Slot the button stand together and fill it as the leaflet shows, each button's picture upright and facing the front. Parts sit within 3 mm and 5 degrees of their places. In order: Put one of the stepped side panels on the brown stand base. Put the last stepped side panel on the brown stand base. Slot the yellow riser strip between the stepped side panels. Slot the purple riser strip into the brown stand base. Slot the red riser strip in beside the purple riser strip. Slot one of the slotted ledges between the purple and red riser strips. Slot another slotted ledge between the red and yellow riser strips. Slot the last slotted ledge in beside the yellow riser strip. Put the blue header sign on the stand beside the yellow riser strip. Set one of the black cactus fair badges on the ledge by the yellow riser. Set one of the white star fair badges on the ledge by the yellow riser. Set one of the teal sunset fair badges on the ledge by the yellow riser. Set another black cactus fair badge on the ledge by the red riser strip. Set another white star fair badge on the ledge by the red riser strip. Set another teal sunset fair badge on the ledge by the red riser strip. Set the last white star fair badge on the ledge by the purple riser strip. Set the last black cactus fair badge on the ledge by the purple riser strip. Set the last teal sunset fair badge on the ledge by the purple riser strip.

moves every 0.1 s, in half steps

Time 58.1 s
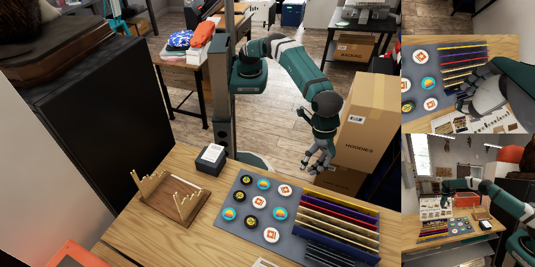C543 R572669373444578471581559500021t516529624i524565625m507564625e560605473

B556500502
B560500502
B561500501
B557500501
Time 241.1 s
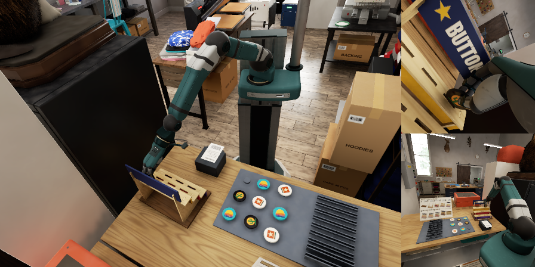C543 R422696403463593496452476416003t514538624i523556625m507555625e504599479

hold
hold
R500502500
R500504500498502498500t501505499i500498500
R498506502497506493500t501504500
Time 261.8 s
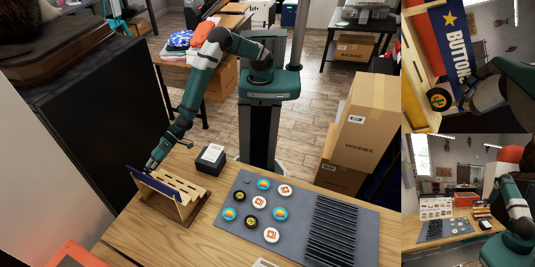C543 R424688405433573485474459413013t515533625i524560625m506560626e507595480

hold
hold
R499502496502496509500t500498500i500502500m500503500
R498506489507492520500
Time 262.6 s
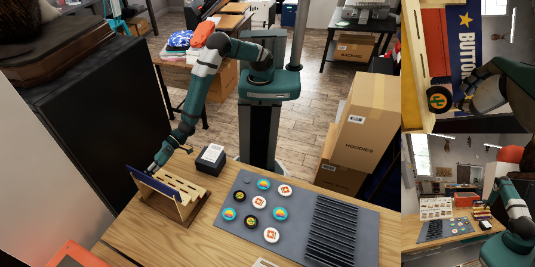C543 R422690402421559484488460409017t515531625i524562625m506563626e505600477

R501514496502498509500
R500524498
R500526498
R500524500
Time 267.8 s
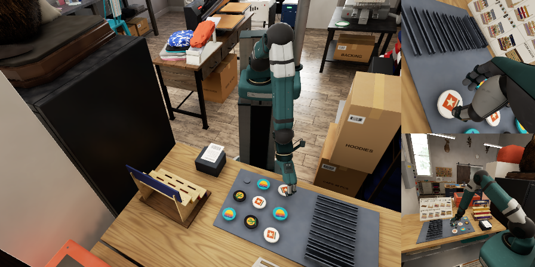C543 R564726396500599512502512401045t515517625i524577625m506577626e558592461

R500546498
R500542498502500500500
R500526500
R499516504498500500500
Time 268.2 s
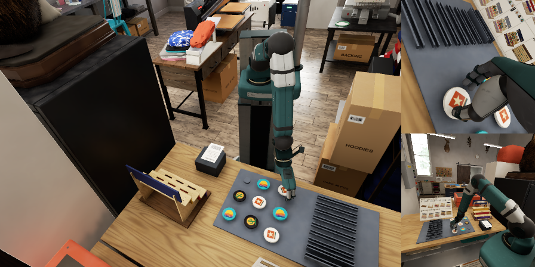C543 R564733395500599513502513401045t515517625i524577625m506577626e558598457

R499512504496500499500
R499508504494500499500
R499506504
R500502502498500500500
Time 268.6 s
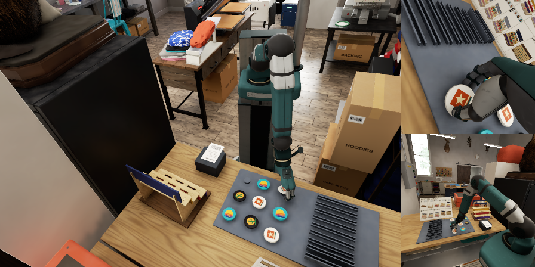C543 R564735396500600510502510400045t515517625i524577625m506577626e558600456

hold
R500500500
hold
hold
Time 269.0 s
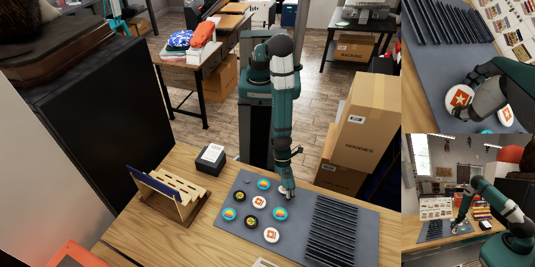C543 R564735396500600509502509400045t515517625i524577625m506577626e558600456

R499500504t500507500i500495500m500494500
R499500506
R499498506498500500500t500507500i500495500m500494500
R501498508496500501500t500506499i500495500m500498499
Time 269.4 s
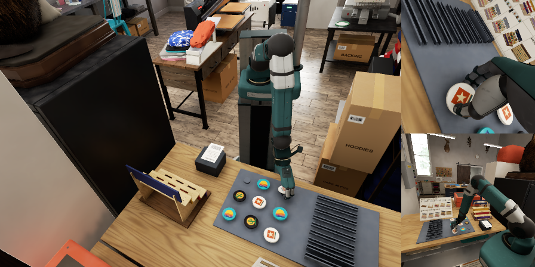C543 R564735397500600508502508400034t515523625i524572625m507573626e558599456

R501498508494500501500t500505500i500495500m500499499
R501496508494500501500t500505500i500495500
R500488512492500501500t500501500i500495500
R501476514490500500500t500498500i500495500m500499500
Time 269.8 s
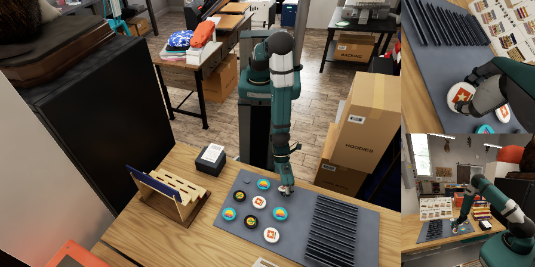C543 R564733399500600502503502400027t515527625i524566625m506573625e558598457

R501472516i500495500
R501476516498500500500i500495500
R501480516i500495500
R501484518i500495500
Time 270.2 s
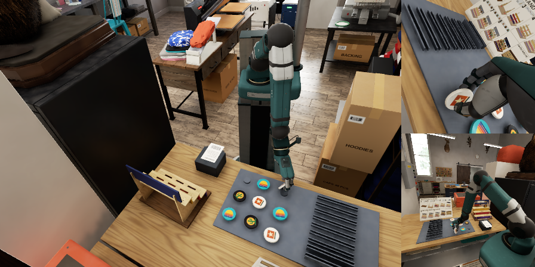C543 R564728403500600500503500400027t515525625i524560626m507573626e559593461

R499488516i500494500
R499494514i500494500
R500496510i500494500
Rt500502500i500497500m500498500
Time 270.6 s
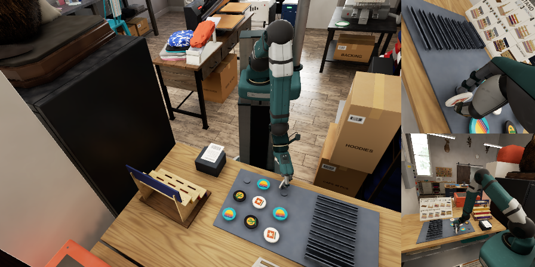C543 R564726405500600500503500400024t515525625i524553626m507573626e559590463

R500500502t501507499i499498499m500496499
Rt500506500i499497500m500494500
Rt500506500i500498500m500494500
Rt500504500m500495500
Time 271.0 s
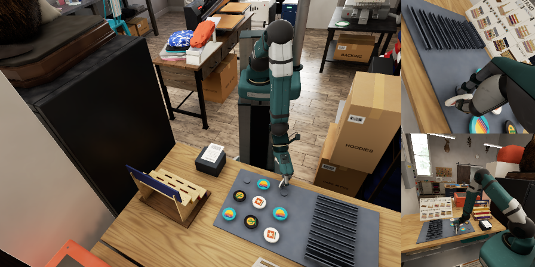C543 R564726406500600500503500400013t515531625i524551626m506567626e559590463

Rt500505500m500494500
Rt500501500m500494500
Rm500495500
Rm500494499
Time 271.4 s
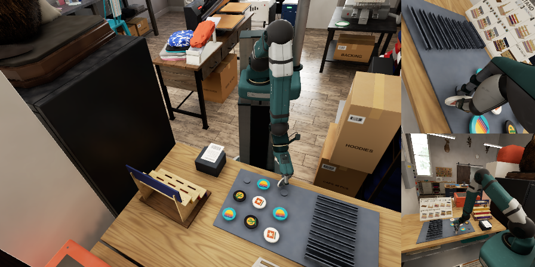C543 R564726406500600500503500400008t515531625i523548625m506560626e559590463

Rm500494499
Rm500495500
Rm500496500
Rm500495500
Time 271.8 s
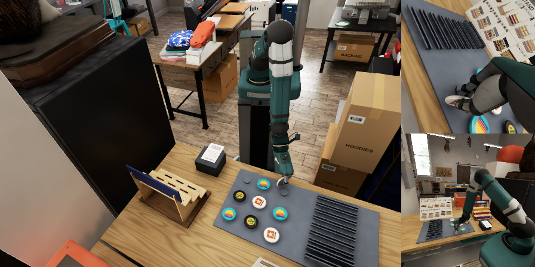C543 R564726406500600500503500400006t515531625i523548625m507555625e559590463

Rt500505499i500499500m500499500
Rt501509498i500497499m500499499
Rt501513496i499496498m499499498
Rt501513497i498494498m499496498
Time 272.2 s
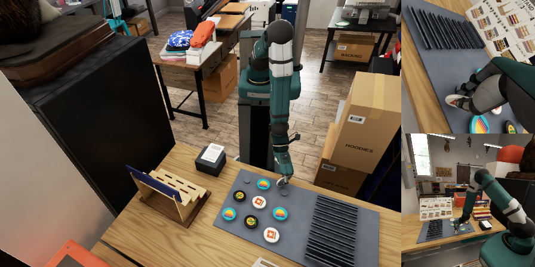C543 R564726406500600500503500400003t515533624i524549625m506554625e559590463

Rt501512497
Rt501511497i498493497m500495498
hold
hold
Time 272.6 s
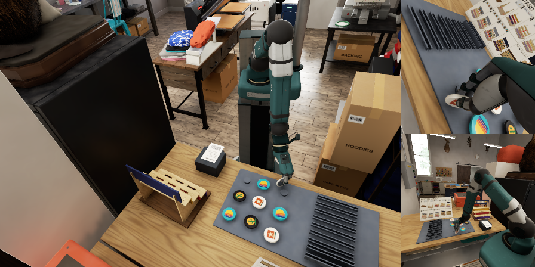C543 R564726406500600500503500400003t515534625i525548625m506554625e559590463

Rt500506499i498497499m500498499
Rt500501500i499500500m499500500
Rt500498500i500502500m500502500
Rt500496500i501506501m500505500
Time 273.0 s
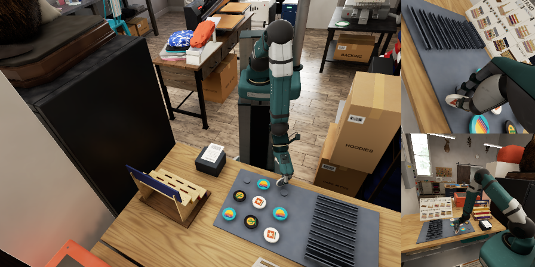C543 R564726406500600500503500400006t515532625i524550625m506555625e559590463

Rt500495500i501511500m500506500
Rt500497499i500512500
Rt500502499i499507499
Rt500504500i499503500
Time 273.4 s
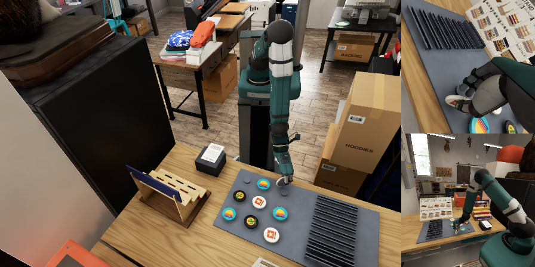C543 R564726406500600500503500400016t515530624i524561625m506561625e559590463

hold
hold
hold
hold
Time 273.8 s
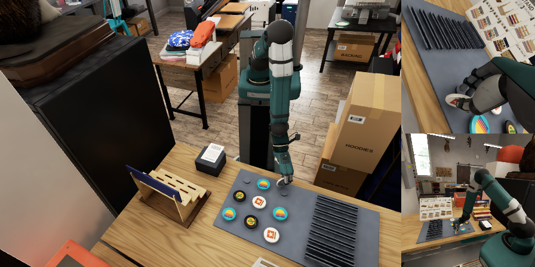C543 R564726406500600500503500400014t515532625i524561625m506561625e559590463

Rt500506500i500495500m500495500
hold
Rt500506500i500494500m500495500
Rt500506500i500494500m500495500
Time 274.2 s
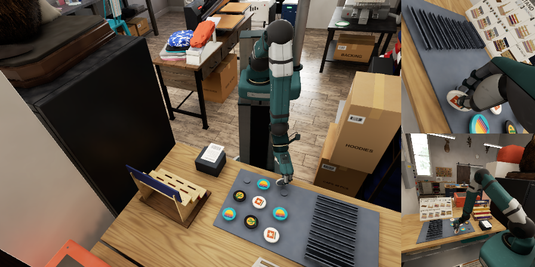C543 R564726406500600500503500400004t515537625i524557626m506556626e559590463

Rt500502500i500497500m500499500
R500500500t501506498i499498499m500498499
Rt501511496i499497498m500496497
Rt502513495i499496498m500495497
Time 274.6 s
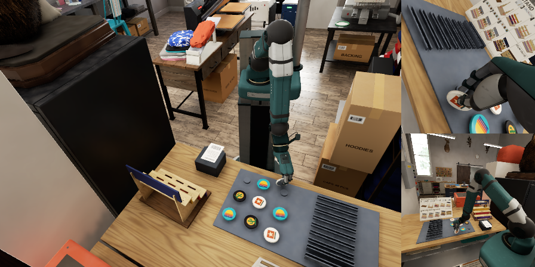C543 R564726406500600500503500400002t515539625i524556626m506556626e559590463

Ri499495498
Rt501511496
Rt501510496
hold
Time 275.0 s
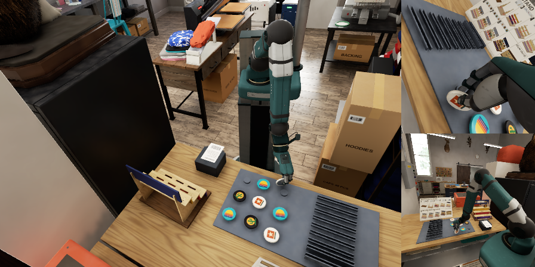C543 R564726405500600500503500400002t515539624i524556626m507556625e559590463

hold
R481476490498504500500t501509497i499496498
R459458482496508501500
R444472475494512501500t501508498m499496498
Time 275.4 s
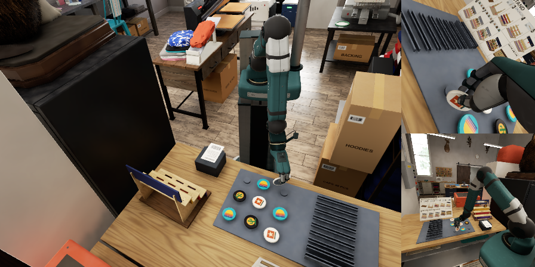C543 R558721403500600498499498400002t515539624i524556625m507556625e556588465

R436496472492514501500
R446512474494512501500i499497499
R461518483496508501500t501508498
R477522492m500497499
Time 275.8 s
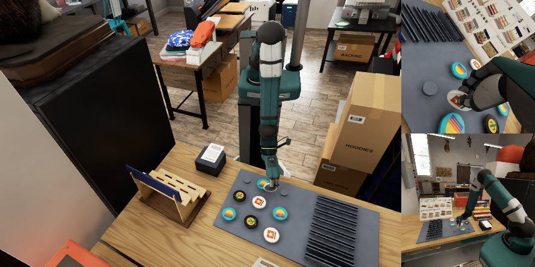C543 R548724398499600494491494401003t515538625i524556625m506556625e551590463

R492524499498502500500t501507498
R496520499
R498516502
R498514502
